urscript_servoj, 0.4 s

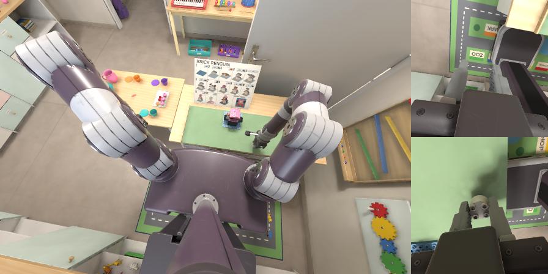R joints 16 41 52 92 1 -5 69, 322 -264 47, 0 0 -100, -100 -7 0, 30. L joints 49 13 39 118 0 10 -49, 232 388 209, 0 0 -100, 0 -100 0, 36. Torso joints 841. Base. Camera -2 9 894, 36 6 -93, 16 -99 0
servoj([0.2806, 0.7156, 0.9123, 1.6010, 0.0180, -0.0854, 1.2040]) # right
rq_move(173) # right
servoj([0.8606, 0.2257, 0.6799, 2.0605, -0.0044, 0.1791, -0.8613]) # left
rq_move(158) # left
set_torso([0.841])
set_base([0.000, 0.000, 0.0000])

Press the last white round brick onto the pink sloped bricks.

servoj([0.0822, 0.5786, 0.7147, 1.7397, 0.0512, 0.1096, 1.4006]) # right
rq_move(255) # right
servoj([0.8603, 0.2101, 0.7152, 2.0365, -0.0036, 0.1834, -0.8616]) # left
set_torso([0.843])
set_base([0.000, 0.000, 0.0001])
